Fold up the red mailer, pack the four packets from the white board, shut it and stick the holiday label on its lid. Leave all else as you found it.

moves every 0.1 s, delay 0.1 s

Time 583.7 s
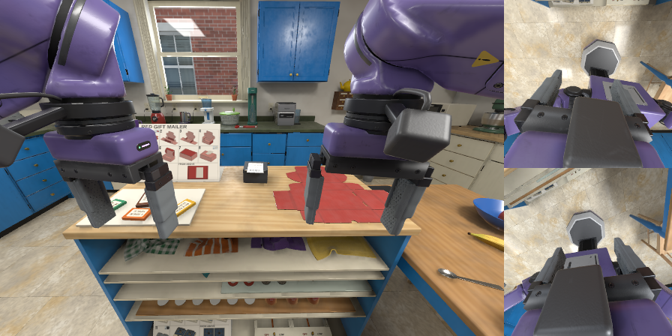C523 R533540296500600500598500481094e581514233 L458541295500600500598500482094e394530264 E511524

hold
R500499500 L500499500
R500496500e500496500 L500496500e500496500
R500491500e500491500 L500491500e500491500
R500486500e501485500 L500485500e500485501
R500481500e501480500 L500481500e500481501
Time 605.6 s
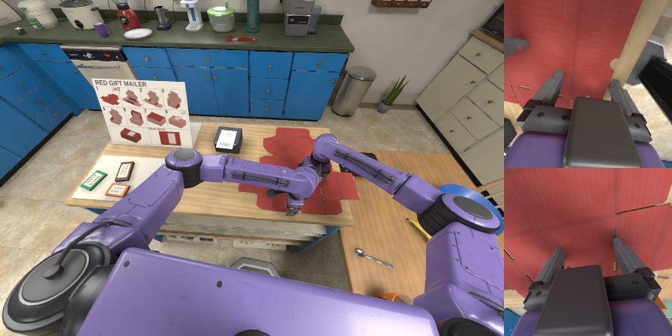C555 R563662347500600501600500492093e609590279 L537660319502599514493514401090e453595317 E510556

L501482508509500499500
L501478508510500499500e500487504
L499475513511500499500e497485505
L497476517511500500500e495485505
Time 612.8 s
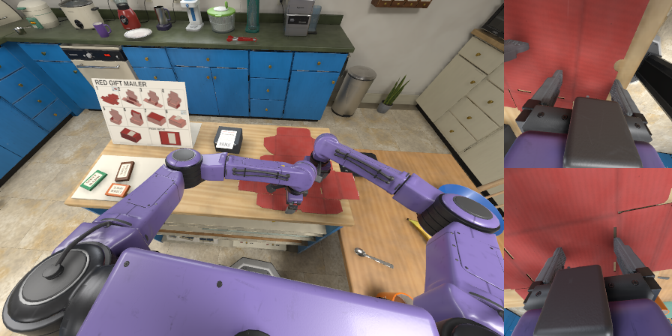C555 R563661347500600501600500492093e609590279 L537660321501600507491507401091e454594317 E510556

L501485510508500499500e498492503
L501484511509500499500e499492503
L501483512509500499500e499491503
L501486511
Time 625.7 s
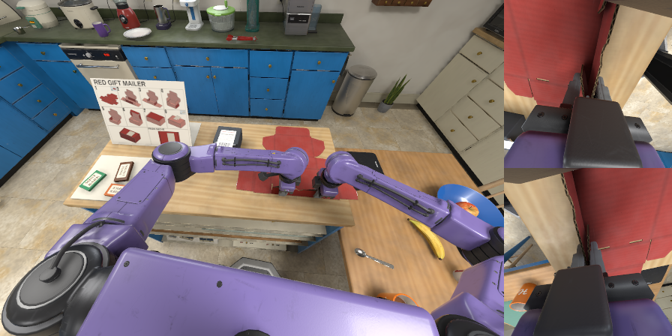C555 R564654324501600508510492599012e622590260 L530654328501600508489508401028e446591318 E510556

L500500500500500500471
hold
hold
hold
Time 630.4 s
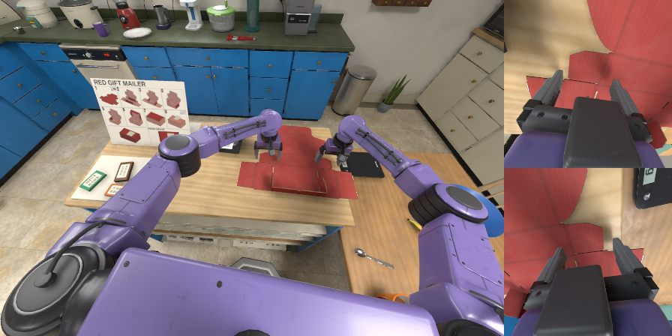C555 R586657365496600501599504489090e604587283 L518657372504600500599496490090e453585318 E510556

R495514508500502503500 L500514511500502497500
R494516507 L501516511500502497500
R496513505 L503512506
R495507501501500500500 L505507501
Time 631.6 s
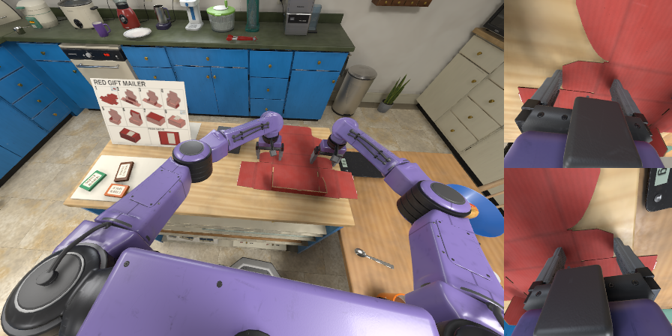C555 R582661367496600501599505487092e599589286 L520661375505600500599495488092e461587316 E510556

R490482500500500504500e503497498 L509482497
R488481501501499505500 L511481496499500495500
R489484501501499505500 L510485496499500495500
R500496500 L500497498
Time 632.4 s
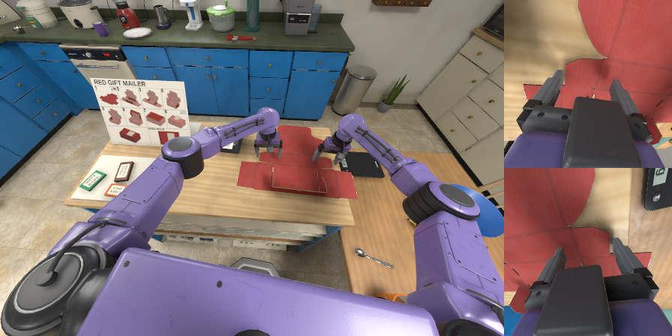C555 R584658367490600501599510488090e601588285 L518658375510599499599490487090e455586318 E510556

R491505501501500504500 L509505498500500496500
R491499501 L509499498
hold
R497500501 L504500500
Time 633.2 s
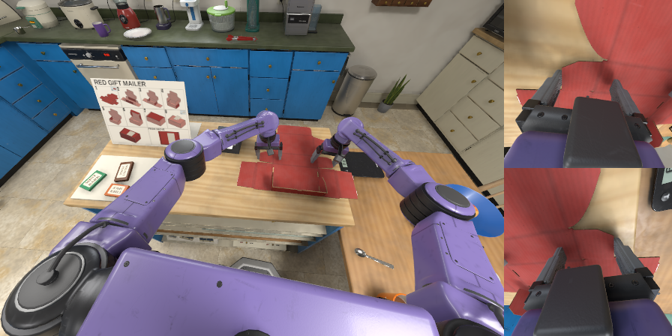C555 R582660367487599502598513487091e601589285 L520660375513599499598487488091e455588317 E510556

R493481502501499510500e506500496 L507480499499500489500e480499504
R490478501501500512500 L509477498499500488500
R486476501502500512500 L513476497498500488500
R482477502502500512500 L517477497498500488500
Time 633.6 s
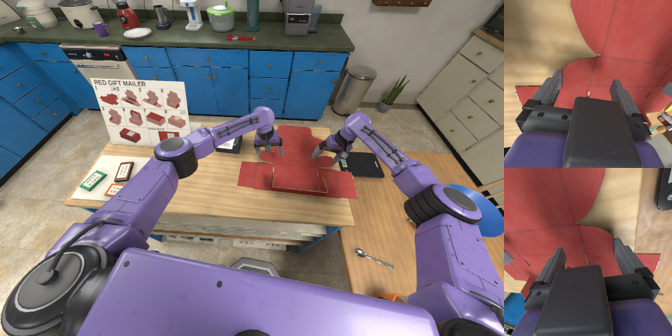C555 R581654368477597503596523488091e603589284 L521654375524597498596476488091e450587318 E510556

R479480503501500510500 L522480497498500491500
R476484503 L524483497499500493500
R478490503500500503500 L522490497
R482496502501500502480 L517496497500500497479
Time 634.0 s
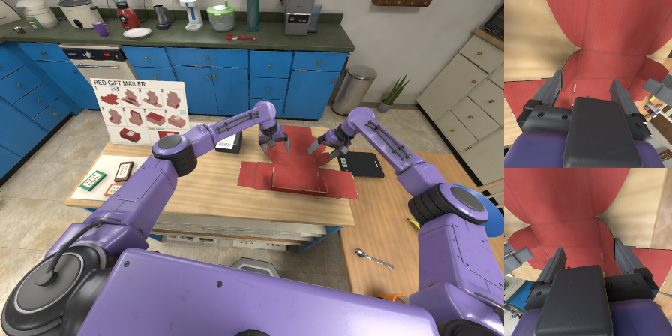C555 R572647369467594504594533488090e603587284 L530647374534594496593466489090e450585319 E510556

R486500502501500508500e497508500 L514501498499500493500
R488503501502500513467 L512503498499500487461
R489507501502500515500 L512507499498500486500
R488511502502500512488 L512510499499500488488e498517497
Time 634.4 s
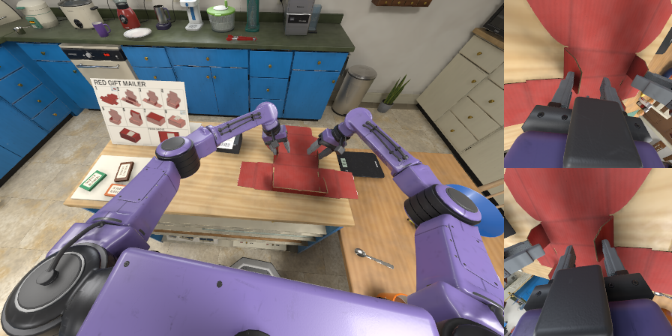C555 R568647369458591506590542489052e602589284 L534647373543590495590457489051e451586318 E510556

R488516502 L512516499e508515494
R489519501500500503490 L511519498500500497490e512513494
R491518501 L508518499
R494515501 L507514499
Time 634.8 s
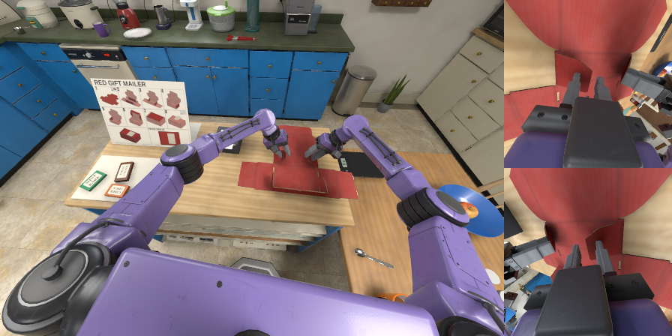C555 R564653370450587507586550489030e601593284 L538653373550586494586450489029e452592317 E510556

R496511500 L504511500
R498509500 L503509500
R499506500 L501506500
hold
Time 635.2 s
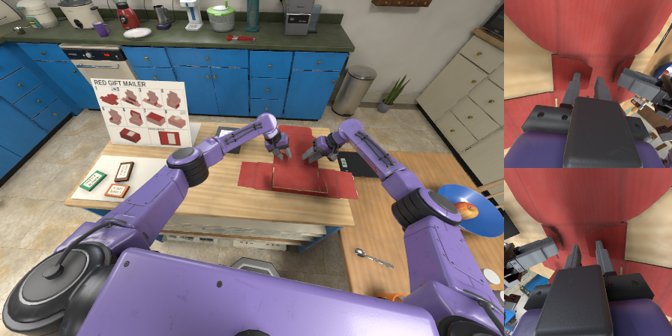C555 R563657370450587507586550489030e599594284 L540657373550586494586450489029e456593315 E510556

hold
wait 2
L500501500
hold
hold
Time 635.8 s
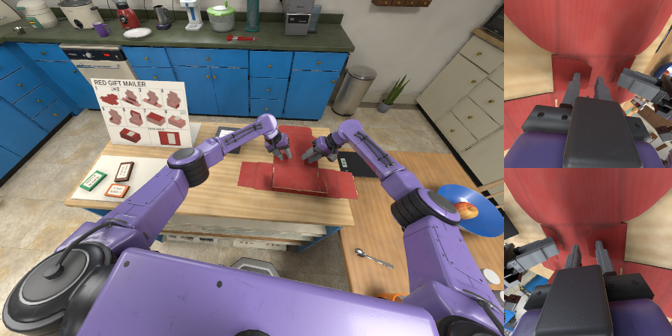C555 R563657370450587507586550489030e599594284 L540657373550586494586450489029e456593315 E510556

L500501500
R501499500 L500499501
R503494500500500499500 L499494501500500501500
R507488500500500495500 L496488501500500504500
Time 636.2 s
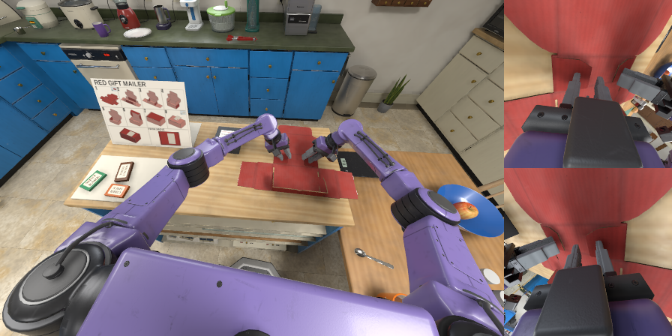C555 R563657370450587507586550489030e599594284 L540657373550587494586450489029e456593315 E510556

R512483499499500489500 L491483501501500510500
R515482498498500484500e505485502 L486482502502500516500
R518485498497500480500 L482485502503500520500
R520489497497500479500 L480490502503500522500
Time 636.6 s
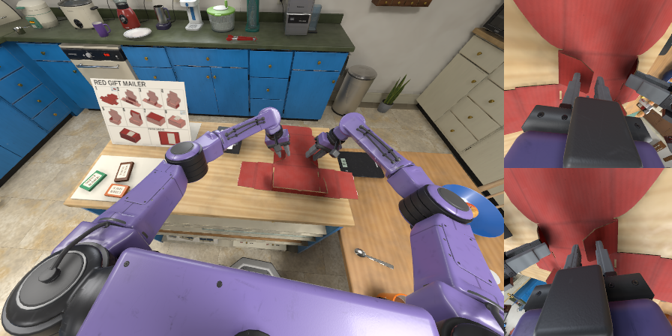C555 R567651369463593505592538489030e601590284 L536651373538592496592462489029e456589317 E510556

R520494498497500478500 L480495503503500523500
R519493498497500478500 L481499507504500522500
R518482498497500480500 L483503516507499520500
R508475493499500483500e502483503 L485505520509499516500
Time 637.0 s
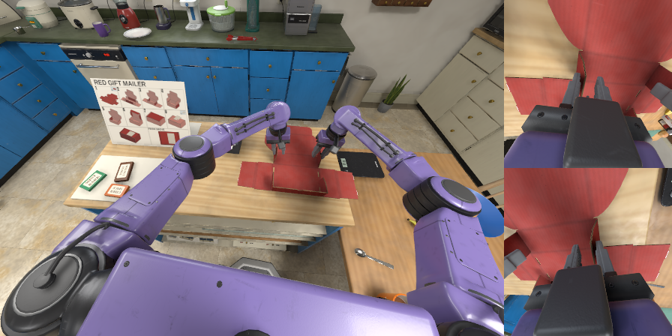C555 R574649369489599502599512487030e600585286 L529650375512599500598488487029e463583316 E510556

R486480483502500490500e512490494 L490504516
R466494471504500495500e518499487 L495501507504500504500
R460507461506500498500e523503482
R464517457507500499508e524506479 L500500500501500500470
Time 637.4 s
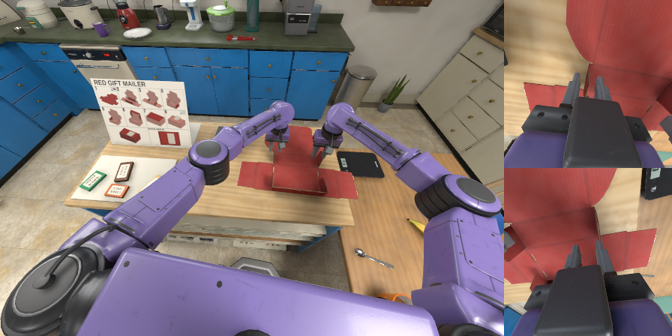C555 R569643362501600505599500487030e603581285 L526651380501600507599499488029e473582311 E510556

R472526453508500500500e525509476
R478532454507500500514e522514475
R484536457506500500500
R488537466504500500508 L500500500
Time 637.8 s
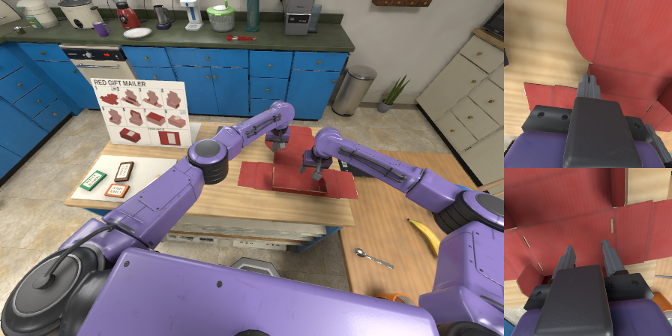C555 R559652347502599515599499487052e612583277 L526651380501600507599500488002e473582312 E510556

R493534478
R496526489501499500500
R499515496
L500500501
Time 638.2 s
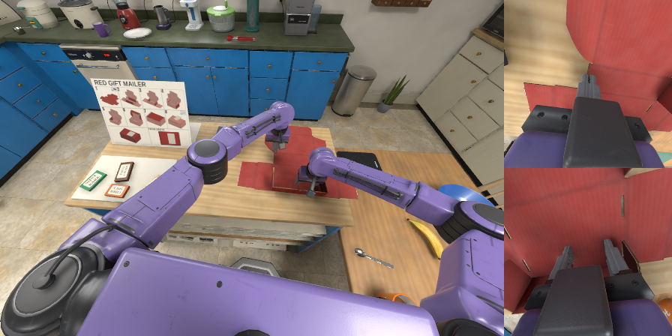C555 R557661340503598519599500487060e614588273 L526651380502600508599499488002e472583313 E510556

hold
hold
hold
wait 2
L501500502
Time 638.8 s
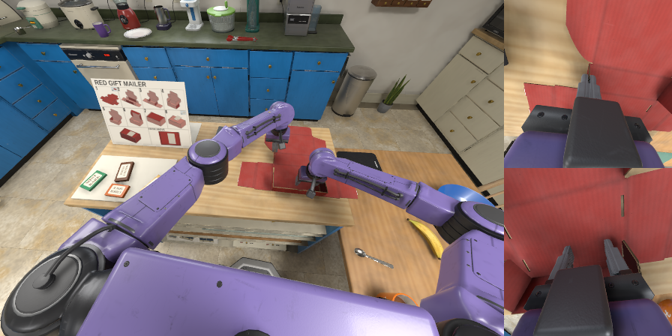C555 R557661340503598519599500487060e615588273 L526651380502600507599499488002e473583312 E510556

hold
hold
hold
L501497501501500500504
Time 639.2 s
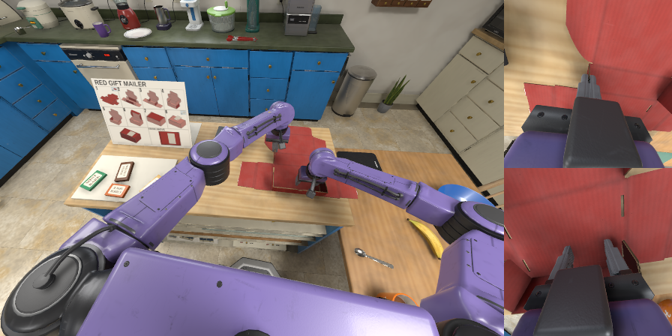C555 R557661340503598519599500487060e615588273 L526651380501600507599499488002e474583312 E510556

L500495499503500500500
L500492494505500499500e461496519
L499489490506500499500e456494517
L498488484507501498500e457494516
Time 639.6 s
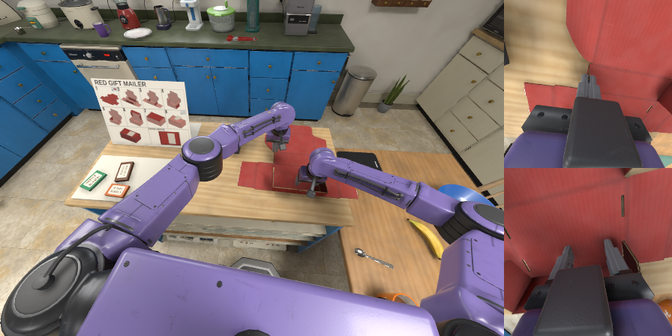C555 R557661340502598519599500487060e615588273 L526650379501599511599500488002e467582315 E510556

L498488480507501499500
L498490476508501498500
L499493474508501499500
L499497472508502499504
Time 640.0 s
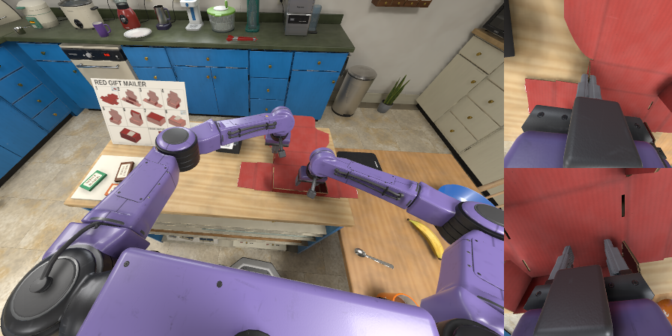C555 R557661339502598518599500489060e615587273 L525646374502597523599500489002e452579320 E510556

L499501470509502499500
L500505471509502499500e480497501
L500508471509502498500
L500513474508502499500
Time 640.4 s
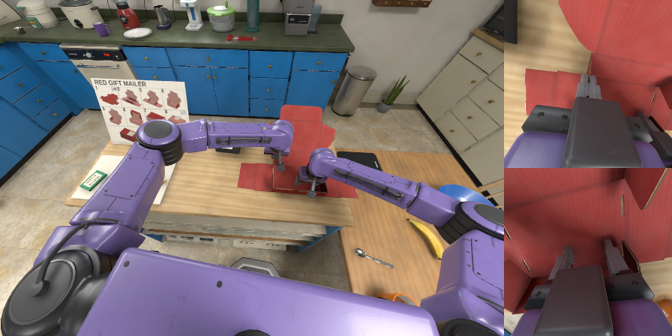C555 R557661339502598518599500489060e615588273 L524646365504593537599500489003e444575321 E510556

L500516477508502499500
L501518482507502499500
L501519486506501499500
L501518490504501500500
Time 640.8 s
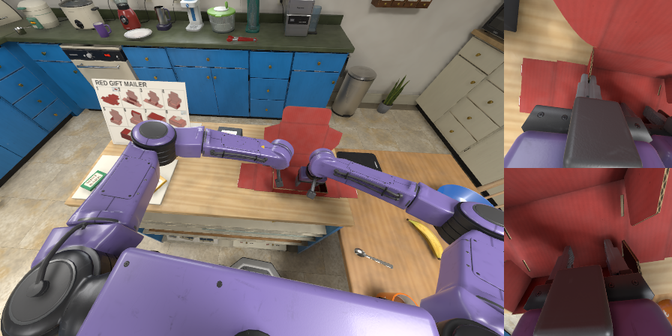C555 R557661340502598519599500489060e615588274 L523650357507586550599499488003e441576322 E510556

L501515494502501500500
L502512497
hold
hold
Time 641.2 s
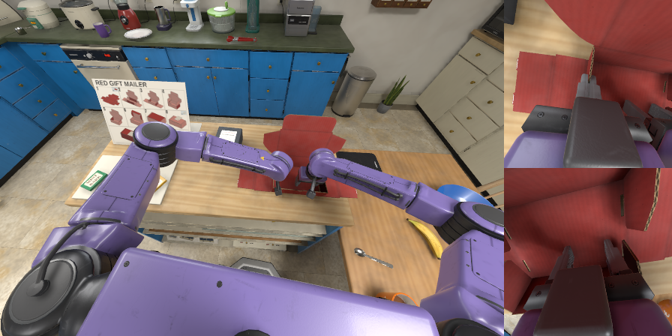C555 R557661340502598519599500489060e615588274 L523652355507584554599499488002e441577322 E510556

hold
R503490499501501500500e505497496 L501504500502501500490
R505469499504500500491e511489491 L500503499506500499500
R508449502508499499500e515483487 L500502499506500499500
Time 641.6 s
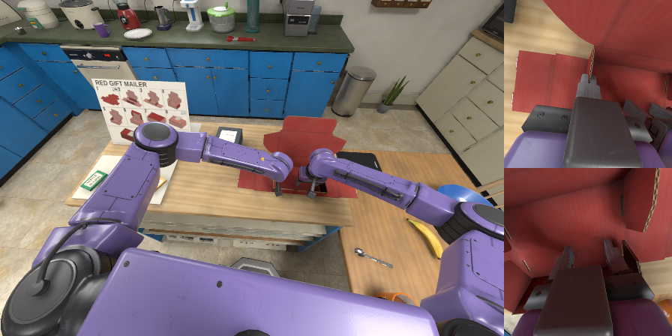C555 R557660339502598519599500488059e616586272 L523652353507583556599499488002e441577321 E510556

R510442502510498499491
R515452505515499498500 L499500500
R523466510519499498494
R530481514524500497500
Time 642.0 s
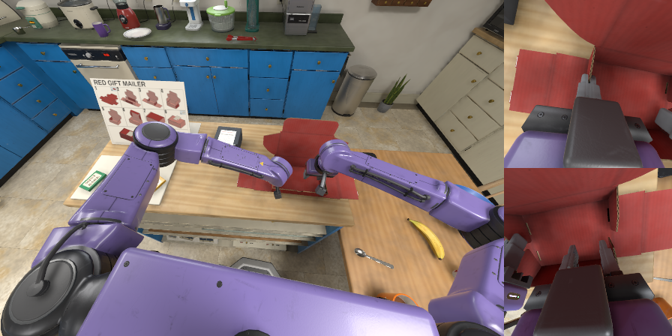C555 R560643340503595531600500490042e621581267 L523652353508581559599499488001e440577321 E510556

R534491516526500497500
R530505513524500498500
R522521509518500498500
R512539505511500499500e501518489
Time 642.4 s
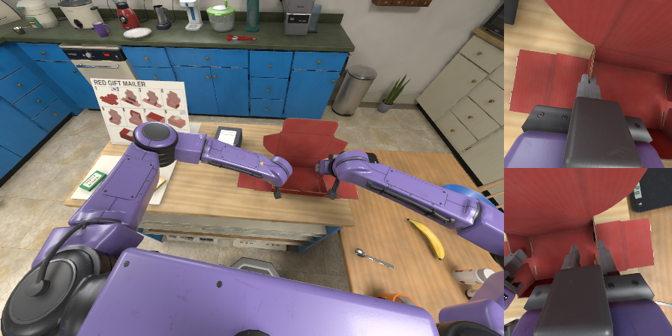C555 R572639345506580559600500490036e627581253 L522652353508581558599499488001e440577321 E510556

R505550503e496522499
R501546501e495519502
R500533501e495513504
R500518504
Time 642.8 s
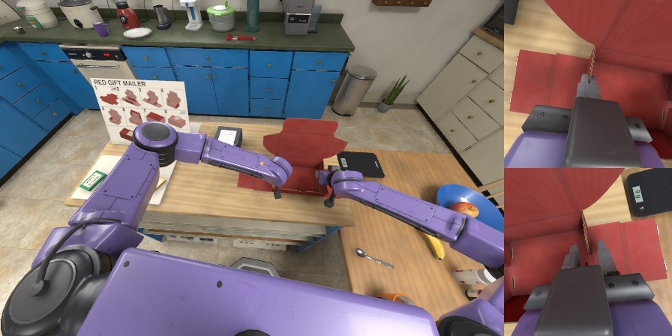C555 R574653346507576564599500490036e627587253 L522652353508581558599499488001e440577321 E510556

R501510507
R502508509
R504508511500500500464
R504507510
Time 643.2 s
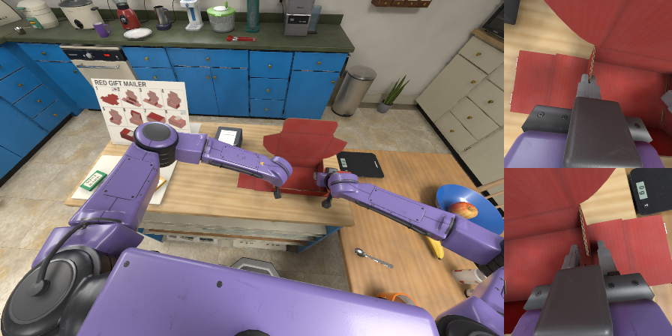C555 R574657348506577564600500490036e626588255 L522653354507581558599500489002e441577321 E510556

hold
hold
hold
hold
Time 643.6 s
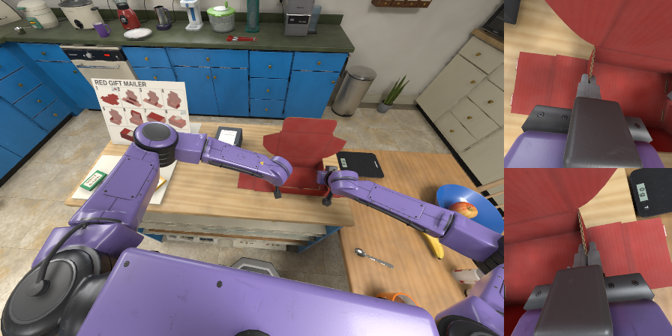C555 R575657350506577564600500491006e626588256 L522652354507581558599499489001e441577321 E510556

R502504503 L502501501501500499522
R502503503 L502498501500500499500
R502502503 L500482500493499500500e495490501
L497464498485499501500e488481501
L487458494479500499500e473480500
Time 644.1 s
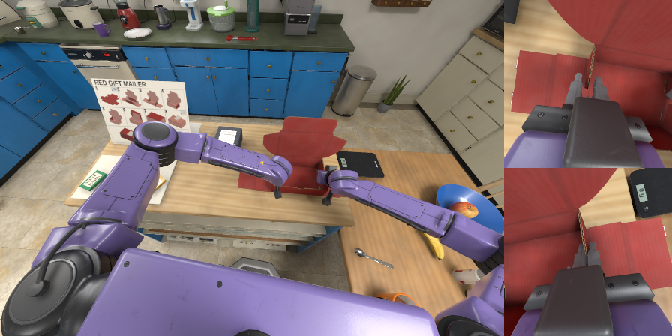C555 R575656350506577564600500490006e625588256 L522651353507582557599499489023e440576321 E510556

L476466489478502495491e457487497
L461484487479504490500
L451496487481505485485
L443505492484505484500e421514474
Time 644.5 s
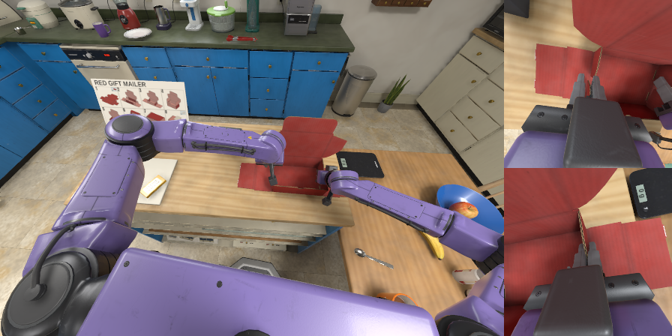C555 R575657350506577564600500490006e625588256 L515639350512593534599491488014e427571320 E510556

L441507496487505484500e424516466
R501502500501500504500 L441507501490504485500e432515461
R502502500501500507500 L442508504491503486500e441510459
R503502500501500511500 L449515505493503487500e454512462
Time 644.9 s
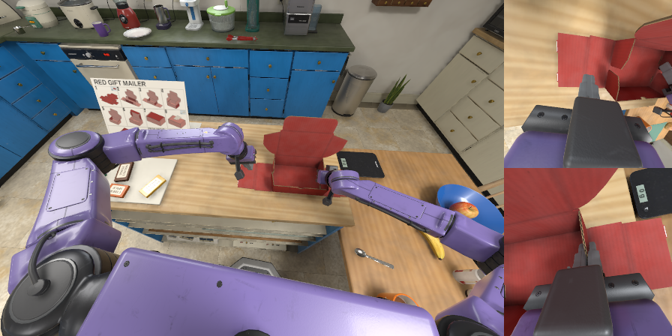C555 R575657350505577564600501490006e626588255 L495640347532593517594470486000e400576309 E510556

R503502500501500512500 L460523505494503488500
R503502500501500511500 L478538503496502489500
R503502500501500509500 L493546502497501491500
L509537500499501494500
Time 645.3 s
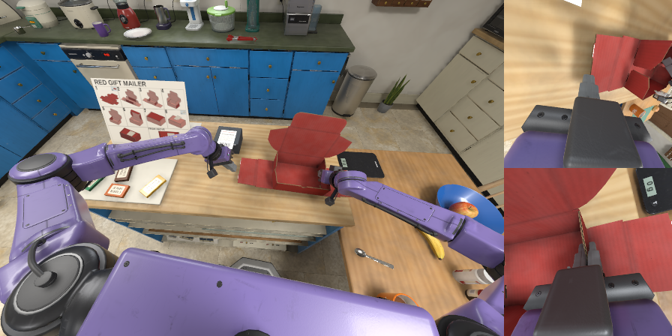C555 R576656350495576565598515490006e628587251 L480650349548587509587453485000e387582298 E510556

L518520498
L523504498
L523497498
R500502500500500497500 L520489500502500500500e508501507
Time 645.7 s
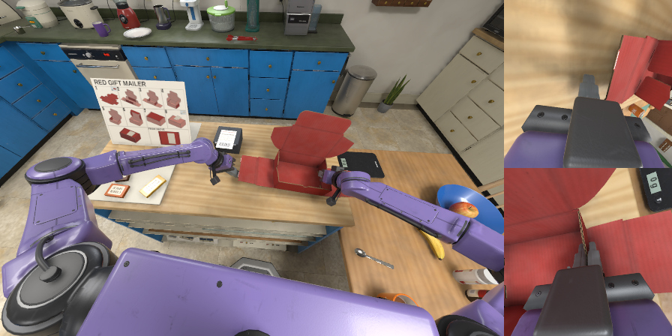C555 R576656350493575565598518490006e628587251 L485657348551585508585450485000e390584300 E510556

R499502500500500493500 L517482502504500500500
R498503500499500490500 L520475504507500499500
R498503501499500489500 L524471506509499499500
R498502501499500490500 L526471507511500498500
